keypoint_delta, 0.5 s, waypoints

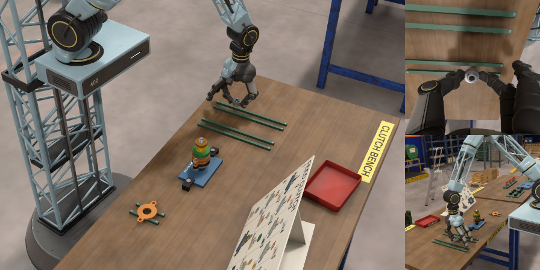R 141 1195 1606, -2 100 1, -88 -2 47, 27, tips 0 -28 175, 30 95 177, 0 23 178, -30 95 177. Base. Camera 1256, 1 65 76, 100 -1 0

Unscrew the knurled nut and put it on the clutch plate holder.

R502514503487500507513501493t500509497i500500500m500484494r500500500 B500500500
